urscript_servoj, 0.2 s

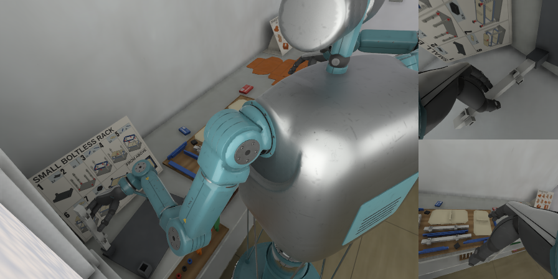R joints 57 91 -54 133 69 -50 67, 412 -301 354, 8 39 -92, 99 -15 2, 96, tips 15 -12 123, 21 106 124, 4 106 125. L joints -1 24 9 93 -51 -93 -2, 259 614 170, -72 66 -21, -69 -71 14, 31, tips 15 -18 125, 20 -64 123, 5 -64 122. Torso joints 406. Base. Camera -265 425 835, 70 -30 -65, -44 -89 -6
servoj([0.9890, 1.5855, -0.9389, 2.3254, 1.1959, -0.8726, 1.1707]) # right
rq_move(0) # right
set_thumb([0.015, -0.012, 0.123]) # right
set_index([0.021, 0.106, 0.124]) # right
set_middle([0.004, 0.106, 0.125]) # right
servoj([-0.0089, 0.4226, 0.1635, 1.6312, -0.8910, -1.6258, -0.0269]) # left
rq_move(172) # left
set_thumb([0.015, -0.018, 0.125]) # left
set_index([0.020, -0.064, 0.123]) # left
set_middle([0.005, -0.064, 0.122]) # left
set_torso([0.406])
set_base([0.000, 0.000, 0.0000])

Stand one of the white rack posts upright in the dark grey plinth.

rq_move(128) # left
set_thumb([0.014, -0.011, 0.123]) # left
set_index([0.020, -0.076, 0.123]) # left
set_middle([0.005, -0.076, 0.122]) # left
set_base([0.000, 0.000, -0.0001])
